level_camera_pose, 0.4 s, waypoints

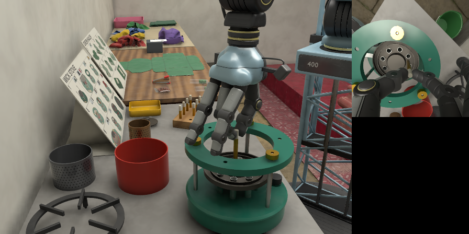R 118 309 656, -4 100 -4, -74 -6 -67, 3, tips 0 -15 175, 30 95 176, 0 11 177, -30 103 173. Base. Camera 540, -1 39 92, 100 3 0
R530577414496600496426494433003t500500500i500500500m500500500r500500500 B500500500

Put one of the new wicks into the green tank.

R530583414496600496427494432000t500512495m500480491r500504497
